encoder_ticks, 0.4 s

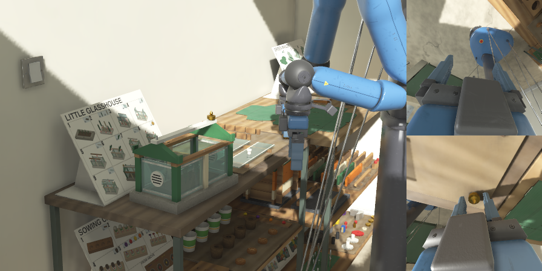R joints 77 17 60 0 -77 -81, 182 -647 35, 0 0 -100, 8 -100 0, 42. L joints 15 -35 142 0 -107 -15, 212 251 216, 0 0 -100, 0 -100 0, 94. Torso joints 836. Base. Camera 338 1846 734, 7 -96 -28, -100 -7 1
2921,2244,2730,2049,1168,1121,42,2222,1648,3663,2049,832,1873,94,836,0,0,2048

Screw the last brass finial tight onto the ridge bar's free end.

2921,2253,2695,2048,1196,1121,42,2222,1648,3663,2048,832,1874,94,836,0,0,2048
